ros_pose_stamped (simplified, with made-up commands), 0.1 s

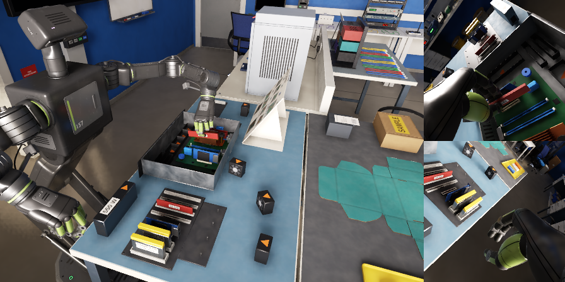R 350 -403 192, 1 0 -100, 96 26 1, 21, tips 15 28 124, 23 65 125, 6 64 125, -10 40 66, -22 39 59. L 472 213 131, 10 6 -99, 0 100 6, 1, tips 15 -39 124, 25 -54 125, 6 -55 125, -10 -42 56, -22 -42 51. Base. Camera 789 -715 745, -24 80 -56, 95 30 3
right_pose: {position: {x: 0.3500, y: -0.4026, z: 0.1924}, orientation: {x: 0.607, y: 0.795, z: 0.004, w: 0.004}}
right_gripper: {position: 0.0211}
right_thumb: {thumb_x: 0.0152, thumb_y: 0.0285, thumb_z: 0.1241}
right_index: {index_x: 0.0234, index_y: 0.0647, index_z: 0.1252}
right_middle: {middle_x: 0.0060, middle_y: 0.0644, middle_z: 0.1248}
right_ring: {ring_x: -0.0098, ring_y: 0.0403, ring_z: 0.0659}
right_little: {little_x: -0.0216, little_y: 0.0394, little_z: 0.0591}
left_pose: {position: {x: 0.4725, y: 0.2127, z: 0.1305}, orientation: {x: 0.000, y: 0.998, z: 0.029, w: 0.050}}
left_gripper: {position: 0.0009}
left_thumb: {thumb_x: 0.0150, thumb_y: -0.0390, thumb_z: 0.1240}
left_index: {index_x: 0.0245, index_y: -0.0545, index_z: 0.1255}
left_middle: {middle_x: 0.0056, middle_y: -0.0552, middle_z: 0.1247}
left_ring: {ring_x: -0.0099, ring_y: -0.0423, ring_z: 0.0561}
left_little: {little_x: -0.0220, little_y: -0.0423, little_z: 0.0509}
base: {forward: 0.0000, left: 0.0000, turn_left: 0.000}

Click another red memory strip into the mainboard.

right_pose: {position: {x: 0.3498, y: -0.4022, z: 0.1924}, orientation: {x: 0.607, y: 0.795, z: 0.004, w: 0.004}}
right_thumb: {thumb_x: 0.0152, thumb_y: 0.0280, thumb_z: 0.1242}
right_index: {index_x: 0.0234, index_y: 0.0656, index_z: 0.1253}
right_middle: {middle_x: 0.0055, middle_y: 0.0652, middle_z: 0.1248}
right_ring: {ring_x: -0.0098, ring_y: 0.0407, ring_z: 0.0658}
right_little: {little_x: -0.0214, little_y: 0.0394, little_z: 0.0591}
left_pose: {position: {x: 0.4711, y: 0.2464, z: 0.1227}, orientation: {x: 0.000, y: 0.998, z: 0.032, w: 0.054}}
left_gripper: {position: 0.0004}
left_thumb: {thumb_x: 0.0169, thumb_y: -0.0555, thumb_z: 0.1177}
left_index: {index_x: 0.0221, index_y: -0.0451, index_z: 0.1217}
left_middle: {middle_x: 0.0058, middle_y: -0.0487, middle_z: 0.1215}
left_ring: {ring_x: -0.0100, ring_y: -0.0418, ring_z: 0.0567}
left_little: {little_x: -0.0214, little_y: -0.0415, little_z: 0.0515}
base: {forward: 0.0000, left: 0.0001, turn_left: 0.000}
